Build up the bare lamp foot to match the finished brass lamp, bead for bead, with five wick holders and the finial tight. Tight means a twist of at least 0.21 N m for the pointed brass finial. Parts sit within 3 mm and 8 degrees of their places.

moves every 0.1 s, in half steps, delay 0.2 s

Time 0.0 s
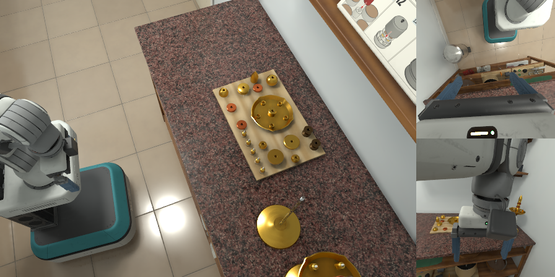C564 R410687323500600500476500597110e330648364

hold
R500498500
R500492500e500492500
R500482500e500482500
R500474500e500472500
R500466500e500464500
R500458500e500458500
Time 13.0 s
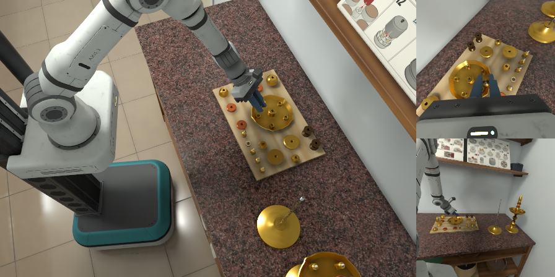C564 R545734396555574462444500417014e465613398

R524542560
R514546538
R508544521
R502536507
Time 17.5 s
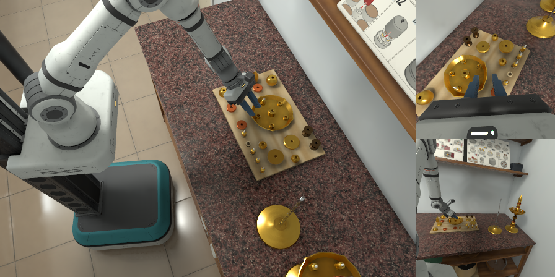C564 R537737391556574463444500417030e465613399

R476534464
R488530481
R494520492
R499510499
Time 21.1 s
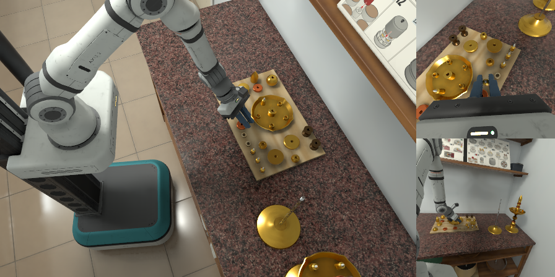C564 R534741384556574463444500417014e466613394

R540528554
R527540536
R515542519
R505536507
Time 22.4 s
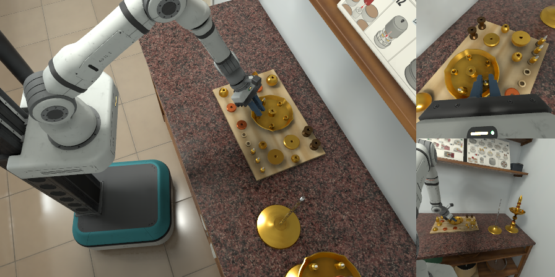C564 R545749399555574463444500417014e472625404

R499510499
R500510500
R500512500
R500510500
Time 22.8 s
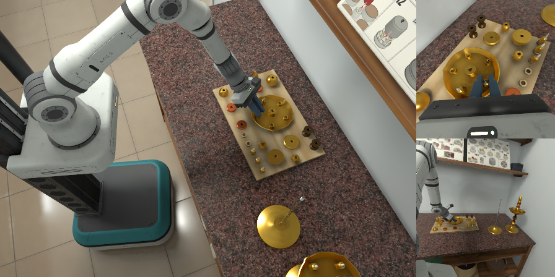C564 R546751399556574463444500417014e472626404

R499506499
hold
hold
R500500500500500500500
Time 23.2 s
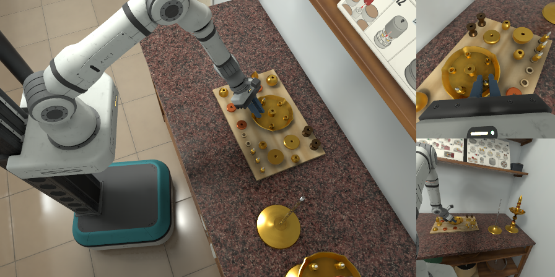C564 R546753399556574463444500417014e473628404

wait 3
R500500500500500500510
R500500500500500500508
hold
hold
R500498500
R500492500
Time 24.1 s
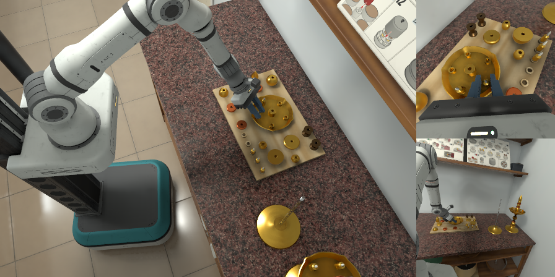C564 R546753399556574463444500417022e473628404

R499482499
R497464494
R495452482500500500508
R491446462501502501500
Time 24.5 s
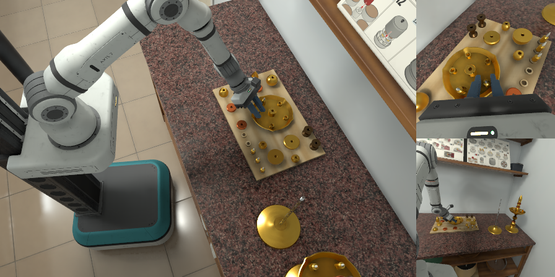C564 R546751399556574463444500417022e472626404

R488450440499504501500
R483460416499504501500
R478478403500504500500
R478492398500506500500
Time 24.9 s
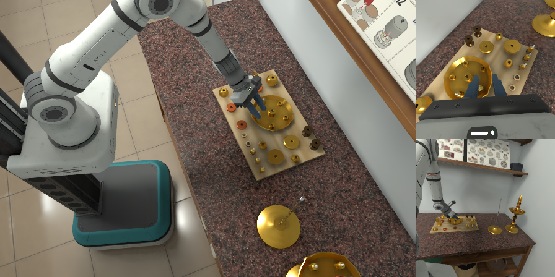C564 R544741392555574462443500418030e469617398

R478506403500506500500
R483518419500506500500
R486528438
R491532459
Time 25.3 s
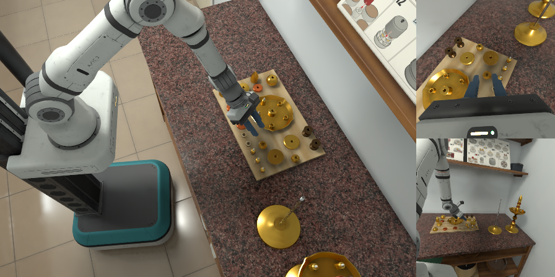C564 R540739372554574460441500420030e468612387

R495528479500502500500
R497518492
R499510499
hold
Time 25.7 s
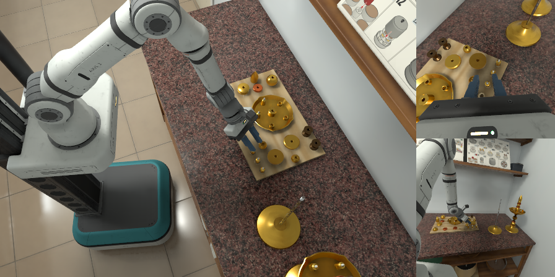C564 R538745362553575460439500421030e472615381

hold
hold
R500508500
R500516500
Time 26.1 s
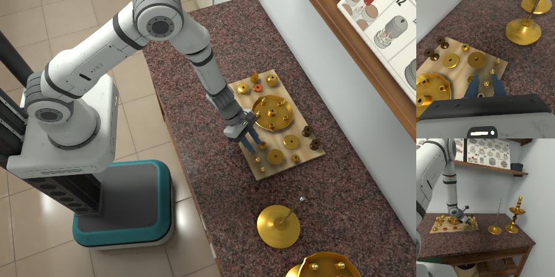C564 R538746362553574459439500421030e473616381

R501528499
R501534499
R500530500
R500520500
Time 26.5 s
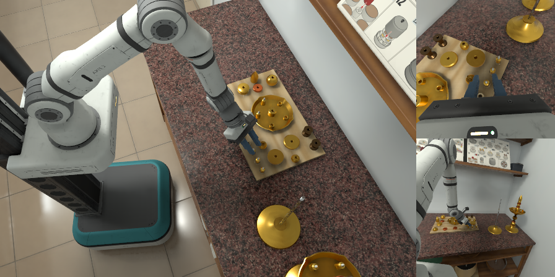C564 R538750362553574459439500421030e474619382

hold
hold
hold
R499500499500500500477
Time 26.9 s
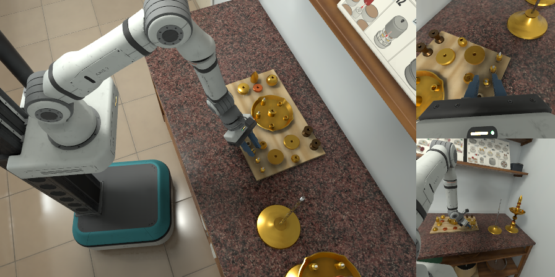C564 R538754362553574459439500421030e477623382

hold
hold
hold
hold
hold
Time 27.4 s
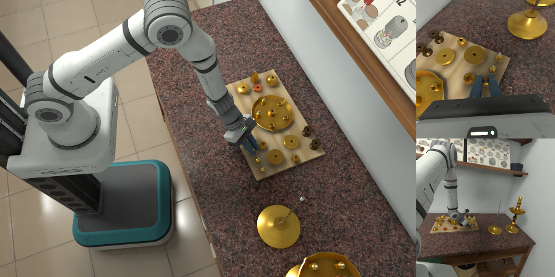C564 R538754362553574459439500421015e477623382

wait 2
R500490500
R501480501
R502462504
R503448508
R514434521
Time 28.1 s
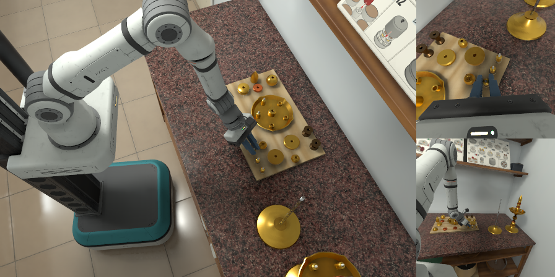C564 R538752362553574459439500421014e476621382

R523432537
R538440559
R548454577
R555470591
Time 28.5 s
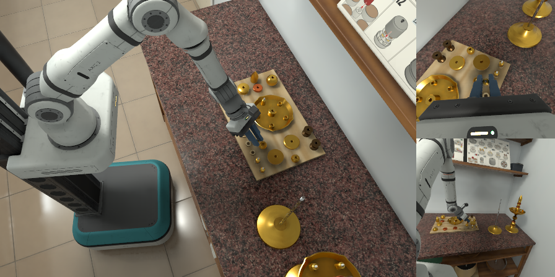C564 R540740366553574459439500421014e470613383

R558484597
R558498600
R559508598
R556518595
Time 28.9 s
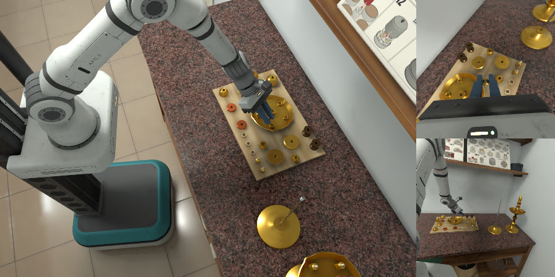C564 R551733384553575459439500421014e468614392

R553524590
R543534575
R533542558
R520548537
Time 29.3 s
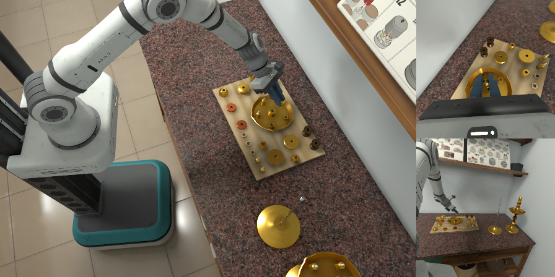C564 R562736403552575459438500421014e472625403

R512546519
R505536507
R500526503
R499514501
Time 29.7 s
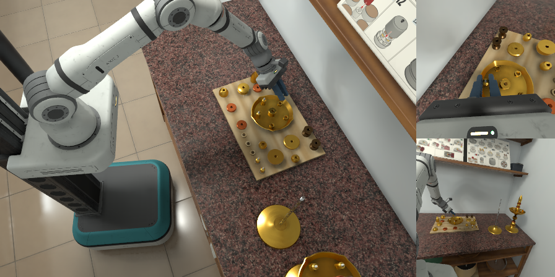C564 R567745412552575459438500421014e476637409

R499508499
hold
R499500499
hold
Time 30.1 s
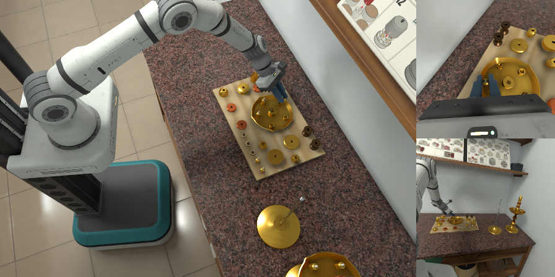C564 R568749413553575459439500421014e477640409

hold
R500500500
R499502499
R497506500
R497508500
R500510500
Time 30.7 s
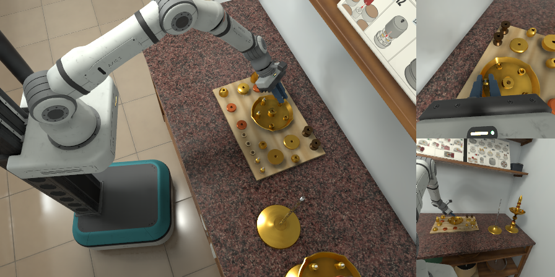C564 R567749412553575459439500421014e477640409

R500510500
R500510500
R500508500
R500506500
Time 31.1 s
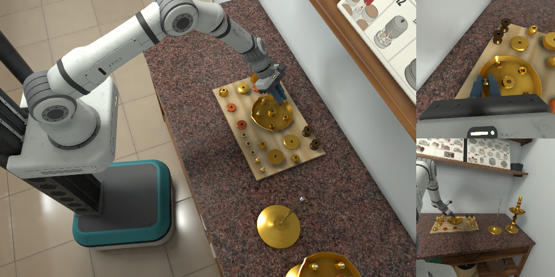C564 R567752412553575459439500421014e478642409

hold
hold
R500504500500500500510
R500504500500500500508
hold
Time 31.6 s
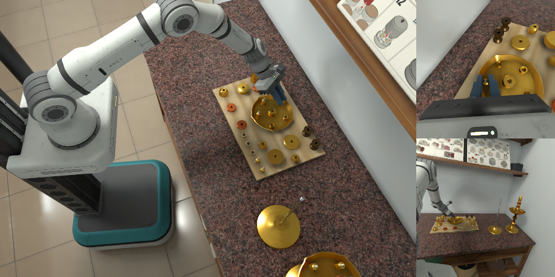C564 R567752412553574459439500421014e478642410

hold
R499494499
R499486499
R499474499
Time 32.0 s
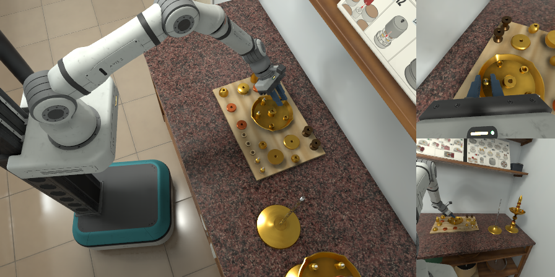C564 R567753412553574459439500421022e478643410

R498460493
R492448479500502500507
R486444460500504500500
R479448437500506500500
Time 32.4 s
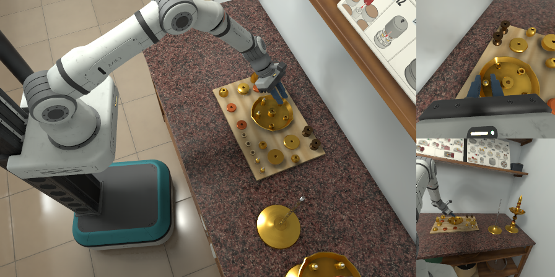C564 R567748412553574459439500421022e477639409

R474458416499506501500
R468470402499506501500
R465480397500506500500
R463486392500506500500
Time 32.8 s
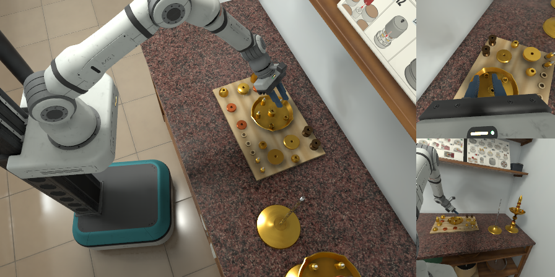C564 R563738400551574458436500423029e474627402

R463492392500506500500
R463498392
R463504392500504500500
R463510395500506500500
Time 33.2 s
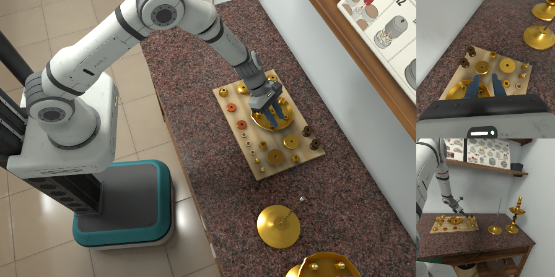C564 R556735378550574456433500425029e472618390

R465514399500506500500
R468522411499506501500
R473530426499506501500
R481534447
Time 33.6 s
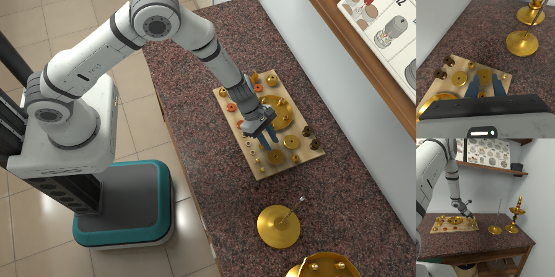C564 R549737357549574454431501428029e472615378

R487534469500504500500
R494526486
R498518496
R500508500
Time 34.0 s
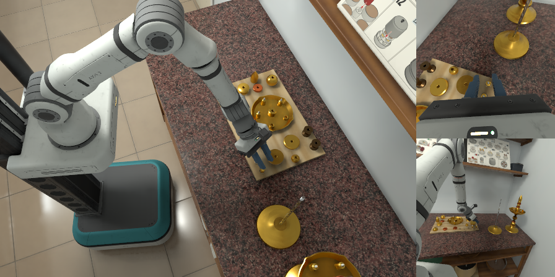C564 R544743345547575453429500430029e474618372

hold
hold
R500500500
hold
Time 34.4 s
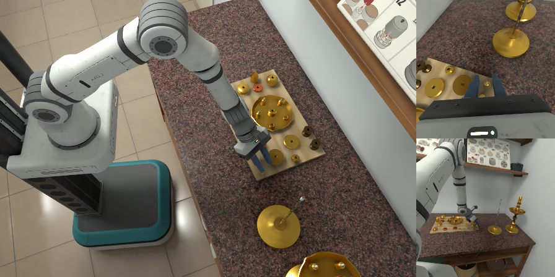C564 R544746344547574452428500430029e476620372

R499504499
R499512499
R499524499
R500534500
R500532500
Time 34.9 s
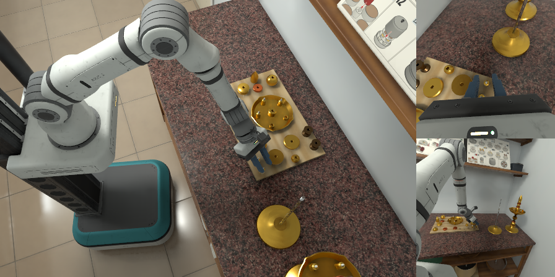C564 R544748344546575452428500430029e476620372

R499524499
R499512499
hold
R500500500
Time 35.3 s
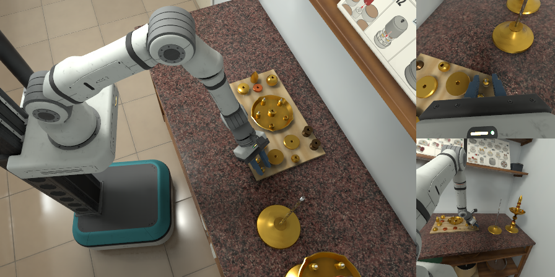C564 R544753344546575452428500430029e479625372

hold
R500500500500500500478
R500500500
hold
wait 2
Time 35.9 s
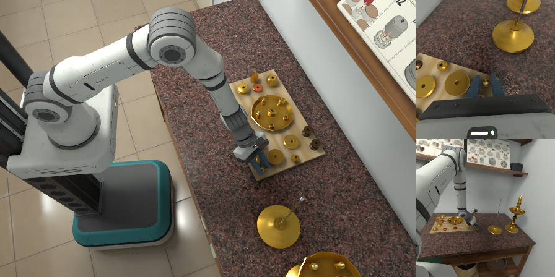C564 R544754344546575452428500430019e479626372

hold
hold
hold
R500490500
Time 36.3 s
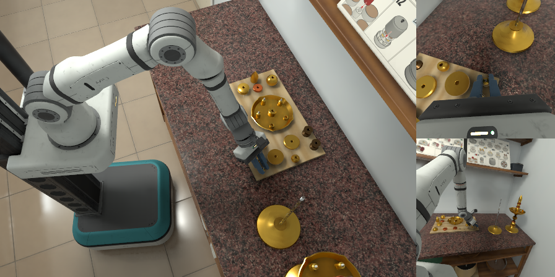C564 R544754344546574452428500430014e479626372

R500480500
R500462503
R503448508
R507436525
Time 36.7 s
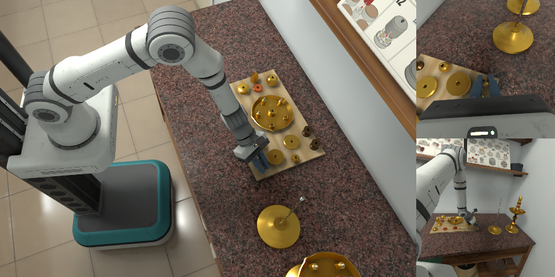C564 R544752344546575452428500430014e479624372

R512436543
R520446567
R526460587
R529476601
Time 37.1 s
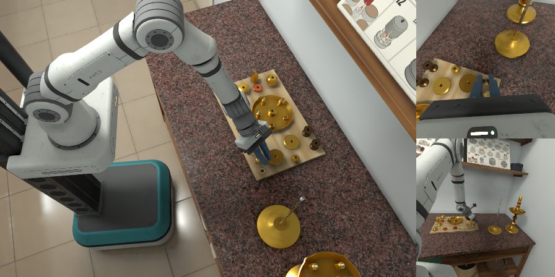C564 R545740349547575452428500430014e473616374

R530490606
R530506606
R528518599
R524532583
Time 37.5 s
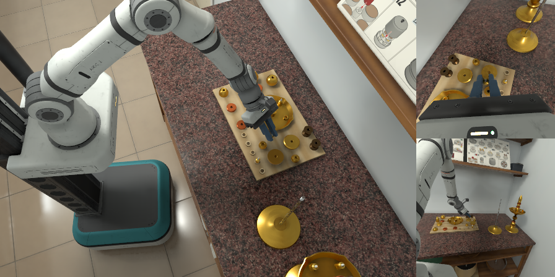C564 R551735368546575452428500430014e471616386

R521542563
R513546539
R505546521
R502536507
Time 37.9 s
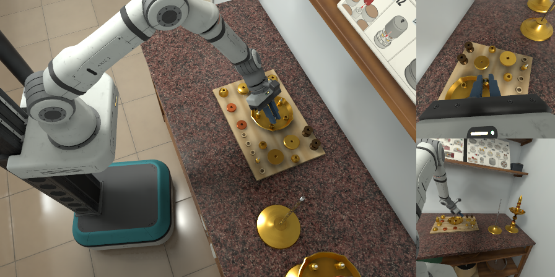C564 R556740386546575452428500431014e474624396

R501526501
R500514500
R499508499
hold
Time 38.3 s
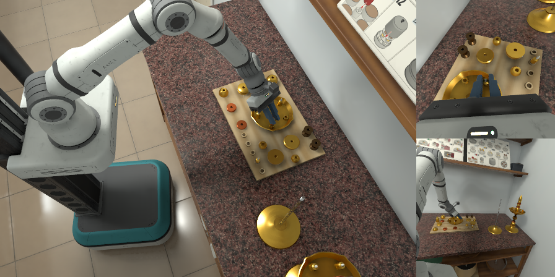C564 R557748389546575452428500430014e477631399

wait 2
R499500501
R499502501
R499506501
R500508500
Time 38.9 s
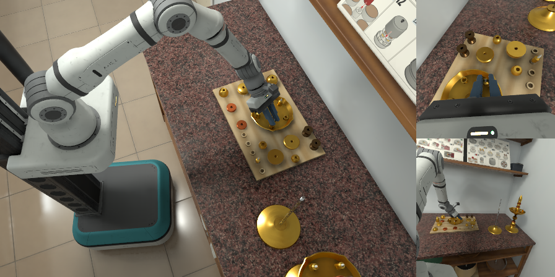C564 R557749389546575452428500430014e477632399

R499510499
R499510499
R499510499
R500510500
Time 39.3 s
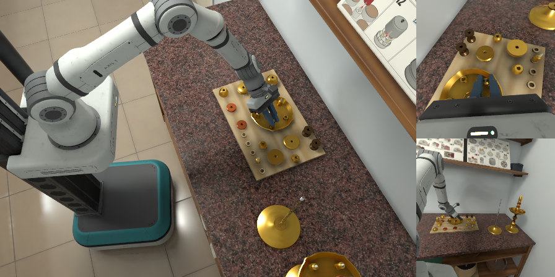C564 R557751389546575452428500430014e478633399

hold
hold
R500502500
hold
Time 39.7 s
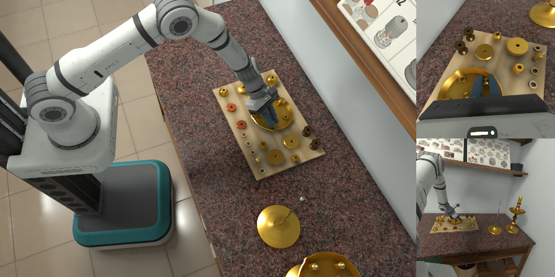C564 R557753389546575452428500430014e478634399

hold
R500502500500500500510
R500502500500500500508
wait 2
R500494500
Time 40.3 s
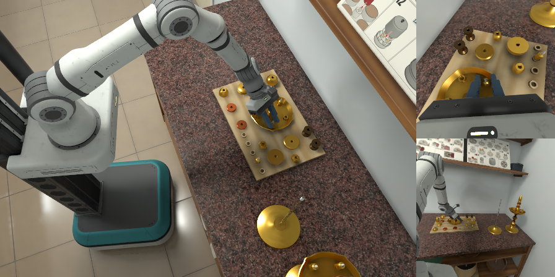C564 R557753389546575452428500430024e479634399

R500486500
R497474497
R495460493
R491450478500500500507
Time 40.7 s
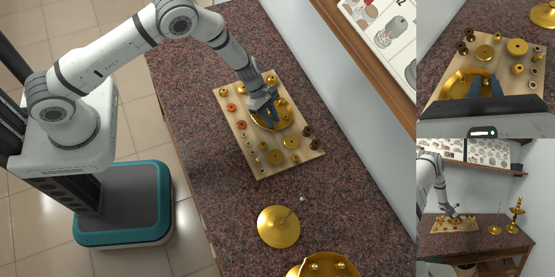C564 R557751389546575452428500430022e478634399

R483444460
R472452436
R463462417
R457480405
